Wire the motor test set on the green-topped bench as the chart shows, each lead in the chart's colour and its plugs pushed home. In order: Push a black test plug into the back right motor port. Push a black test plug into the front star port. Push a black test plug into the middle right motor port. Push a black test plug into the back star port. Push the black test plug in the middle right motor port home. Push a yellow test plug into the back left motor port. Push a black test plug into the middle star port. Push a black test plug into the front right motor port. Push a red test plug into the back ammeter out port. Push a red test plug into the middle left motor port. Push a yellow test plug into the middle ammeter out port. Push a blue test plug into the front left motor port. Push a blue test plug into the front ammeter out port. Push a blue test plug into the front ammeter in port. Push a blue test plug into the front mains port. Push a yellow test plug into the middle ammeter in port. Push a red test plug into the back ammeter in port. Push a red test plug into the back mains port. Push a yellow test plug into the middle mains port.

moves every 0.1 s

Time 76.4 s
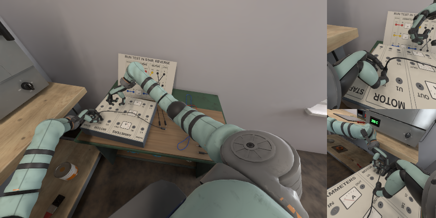C548 R450612347502588453400499494012t514522590i514557592m505537563e526590324 L427629340570566529539499408001t515472591i517453592m505464560e417607233 E464541

Lt501489495m500500497
hold
Lm500500497
Lt502485492i503513491
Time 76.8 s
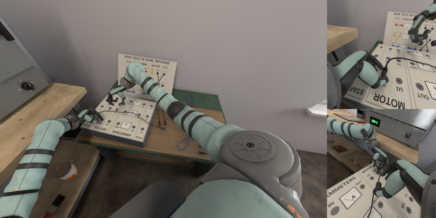C548 R450612347502588453400499494012t514522590i514557592m505537563e526590324 L427629340570566529539499408000t514472591i515454592m505464556e417607233 E464541

L501500498t503481488i504517487m500500498
L501501498t503480488m500499498
L501504498t503480487i504518486
L501506497
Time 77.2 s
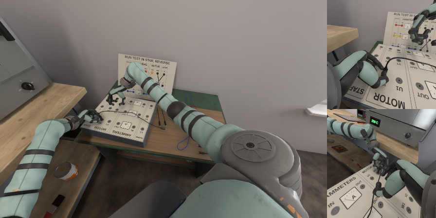C548 R450612348502588453400499494012t514522590i514557592m505537563e526590325 L426630340570565530539500408001t515472591i516454592m505463554e417607233 E464541

L501507497t503479487i504518487m500499499
L501508497
L503504499t502486491i503513491
L503501500t502485491i503514491
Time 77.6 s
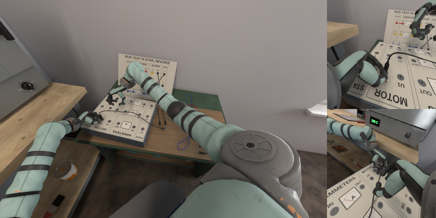C548 R451612347502588453400500494012t514522590i514557592m505537563e526590324 L427632339570565529540499408000t515466589i517459589m505462553e418608232 E464541

L503500501
Lt502484490i503514490
Li503515490
L501498500i503515489
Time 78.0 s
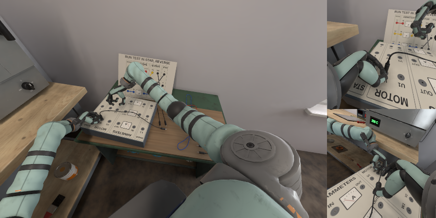C548 R451612348502588453400500494012t514522590i514557592m505537563e526590325 L426633340570565529539499408000t515466589i517459590m505462553e418608233 E464541

Lt502483489
hold
Lt502482489
hold
hold
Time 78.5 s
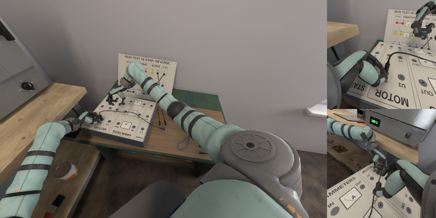C548 R451612348502588453400499494012t514522590i514557592m505537563e526590325 L426633340570566529539499408000t515466590i517459590m505462553e417608232 E464541

L503499500t502485491i503512491m500501501
L505499501t500496496i500501497m500501504
L506498502t499507501i498489501m500500505
L506498502t499511501i498486501m500501507
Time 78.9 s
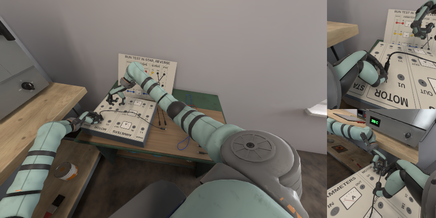C548 R451612348502588453400500494012t514522590i514557592m505537563e526590325 L426633340570566529540499408000t515466589i516458589m506463555e418608233 E464541

L507498502i498487503
L507498502i498489503m500500504
L503497501t500502500i499497501
L502497500
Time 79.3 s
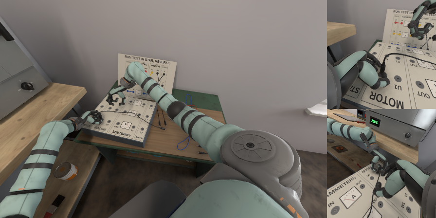C548 R450612347502588453400499494012t514522590i514557592m505537563e526590324 L428633340570566529539499408010t514476590i514444592m506463561e418607233 E464541

L501497499i500501500
L500495499
L500492499
L501489499
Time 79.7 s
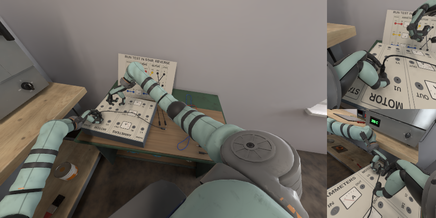C548 R450612347502588453400499494012t514522590i514557592m505537563e526590324 L429631341570566529539499408010t514477590i514444592m506463562e418607233 E464541

L501488498
L500488498
L500491499
hold
